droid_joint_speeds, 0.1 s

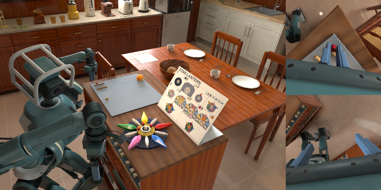R joints 2 133 25 97 -42 105 -157, 330 -349 280, 0 0 -100, 0 -100 0, 110. L joints 81 137 -72 106 -80 99 -52, 91 614 59, -1 -1 -100, 40 92 -1, 15. Torso joints 252. Base. Camera 470 -877 911, 0 83 -55, 100 1 2

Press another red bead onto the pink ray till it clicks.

[0.00, -0.01, -0.01, 0.02, -0.01, -0.01, 0.01, 0.00, 0.07, -0.11, 0.33, 0.25, 0.07, 0.30, 0.65, 1.00, 0.006, 0.000, 0.000, 0.00]
